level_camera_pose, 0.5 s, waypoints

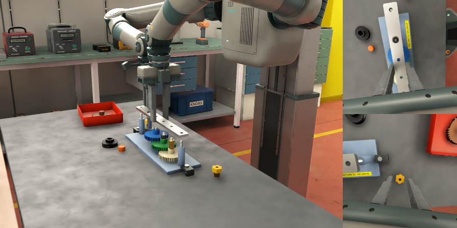R -88 432 1356, 0 100 0, -27 0 96, 43. L -37 367 1118, 0 100 0, 88 0 47, 32. Base. Camera 1286, 0 30 95, 100 0 0
R478608589500600500473500596043 L491592530500600500588500547032 B500500500

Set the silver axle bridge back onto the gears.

L491599530500600499589501546000
